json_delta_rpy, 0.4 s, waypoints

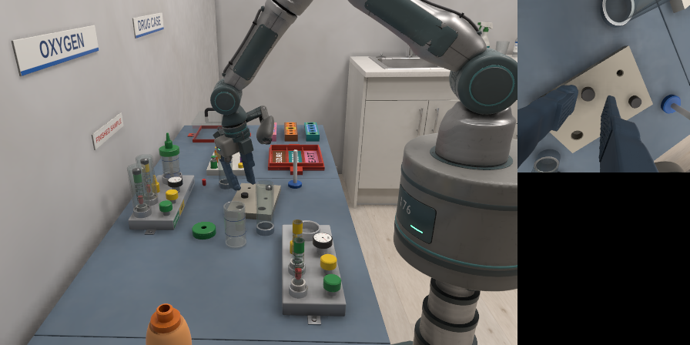R 497 -285 66, -21 -6 -98, -92 -31 22, 34. Base. Camera 722 763 549, -22 -89 -40, -97 24 -2

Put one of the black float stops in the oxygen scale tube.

{"arm": {"position": {"x": 0.2, "y": -0.1, "z": -12.5}, "rotation": {"roll": -0.6, "pitch": 0.0, "yaw": 0.0}}, "base": {"forward": 0.0, "left": 0.1, "turn_left": 0.0}}
